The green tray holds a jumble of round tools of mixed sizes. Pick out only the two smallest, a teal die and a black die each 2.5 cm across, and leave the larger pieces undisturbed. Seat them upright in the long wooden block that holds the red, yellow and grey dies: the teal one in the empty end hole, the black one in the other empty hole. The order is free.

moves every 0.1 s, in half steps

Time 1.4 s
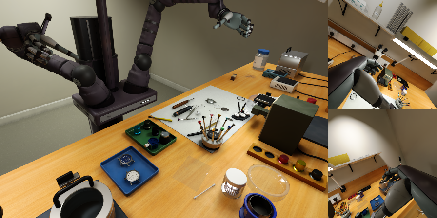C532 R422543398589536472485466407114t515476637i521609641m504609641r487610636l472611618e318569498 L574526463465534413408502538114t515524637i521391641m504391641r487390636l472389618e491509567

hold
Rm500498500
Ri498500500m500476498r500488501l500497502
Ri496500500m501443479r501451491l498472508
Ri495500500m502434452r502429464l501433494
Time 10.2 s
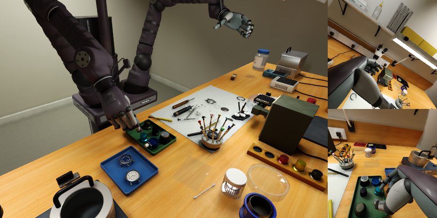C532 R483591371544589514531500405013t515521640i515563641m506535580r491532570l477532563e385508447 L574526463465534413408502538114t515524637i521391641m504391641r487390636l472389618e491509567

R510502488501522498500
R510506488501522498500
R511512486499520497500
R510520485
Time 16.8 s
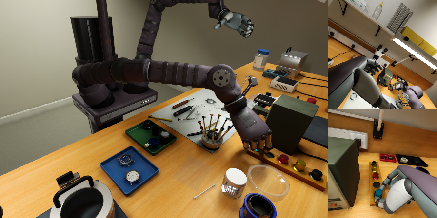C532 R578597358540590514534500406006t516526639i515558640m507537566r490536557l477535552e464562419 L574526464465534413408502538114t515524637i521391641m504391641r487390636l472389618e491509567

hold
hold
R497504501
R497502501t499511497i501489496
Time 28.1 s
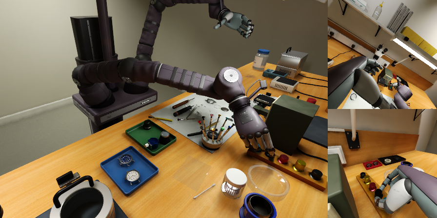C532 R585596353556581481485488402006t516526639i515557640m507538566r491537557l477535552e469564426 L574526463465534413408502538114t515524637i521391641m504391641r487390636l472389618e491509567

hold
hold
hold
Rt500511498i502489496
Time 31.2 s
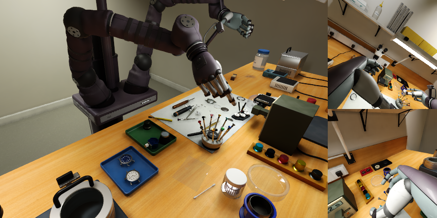C532 R553561373566574490485500401045t516500640i515584641m507535579r491532570l477532562e427522425 L574526463465534413408502538114t515524637i521391641m504391641r487390636l472389618e491509567

done
